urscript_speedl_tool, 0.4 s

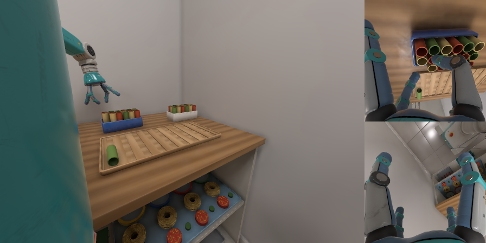R 400 -128 6, 0 100 0, -64 0 77, 126, tips 0 -73 123, 72 0 123, 0 72 123, -72 0 123. L -384 79 587, 22 98 -4, 17 0 99, 33, tips 0 23 123, 92 0 112, 0 -23 123, -96 0 109. Base. Head 50 17. Camera 219, 0 30 96, 100 0 0

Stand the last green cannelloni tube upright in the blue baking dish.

speedl(in_tool([0.000, 0.000, 0.000, 0.00, 0.00, 0.00]), a=5) # right
rq_move(0) # right
set_thumb([0.000, 0.000, 0.000]) # right
set_index([0.000, 0.000, 0.000]) # right
set_middle([0.000, 0.000, 0.000]) # right
set_ring([0.000, 0.000, 0.000]) # right
speedl(in_tool([-0.005, 0.000, -0.012, 0.00, 0.00, 0.00]), a=5) # left
rq_move(189) # left
set_thumb([0.000, 0.000, 0.000]) # left
set_index([0.000, 0.000, 0.000]) # left
set_middle([0.000, 0.000, 0.000]) # left
set_ring([0.000, 0.000, 0.000]) # left
set_base([0.000, 0.000, 0.000])
set_head([0.00, 0.00])
